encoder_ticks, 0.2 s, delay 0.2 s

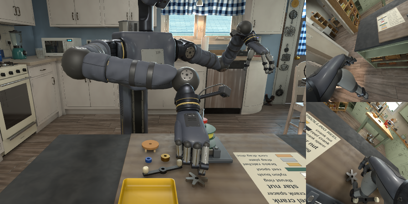R joints 88 33 -96 84 51 -78 87, 664 -200 48, 1 1 -100, 87 -49 0, 27, tips 16 18 107, 16 75 107, 6 43 73, -10 40 65, -22 39 58. L joints -12 71 50 128 80 -98 23, 378 425 211, 0 0 -100, -100 0 0, 96, tips 15 12 123, 21 -106 124, 4 -106 125, -13 -107 122, -28 -104 102. Torso joints 597. Base. Camera 989 -514 344, -83 49 -28, 51 86 0
3045,2429,956,3008,2633,1164,3039,27,16,18,107,16,75,107,6,43,73,-10,40,65,-22,39,58,1912,2850,2619,3508,2956,938,2307,96,15,12,123,21,-106,124,4,-106,125,-13,-107,122,-28,-104,102,597,0,0,2048

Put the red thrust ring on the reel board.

3114,2468,998,3140,2697,1129,3017,26,16,18,107,16,75,107,6,43,74,-10,41,66,-21,39,60,1915,2850,2617,3509,2956,937,2308,96,15,12,123,21,-106,124,4,-106,125,-13,-107,122,-28,-104,102,597,0,0,2048
